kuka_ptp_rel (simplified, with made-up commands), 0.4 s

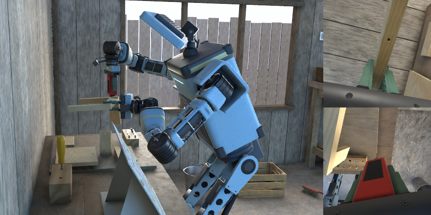R joints 119 56 -71 113 -79 110 -137, 442 -284 1070, -2 -1 -100, 28 -96 1, 42. L joints 72 17 -75 126 -32 -79 -22, 496 -31 1032, 96 -30 1, 1 -1 -100, 15. Torso joints 417. Base. Camera 632 1764 1405, -21 -95 -21, -98 21 2

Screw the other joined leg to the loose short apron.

R: PTP_REL {A1 2.99, A2 -4.85, A3 -6.65, A4 10.46, A5 2.31, A6 -7.73, A7 31.18}
R: GRIP(30.2)
L: PTP_REL {A1 -3.81, A2 3.98, A3 -2.31, A4 -3.87, A5 -5.70, A6 6.08, A7 6.44}
L: GRIP(7.1)
SET_base({forward 0.1, left 0.4, turn_left 0.01})
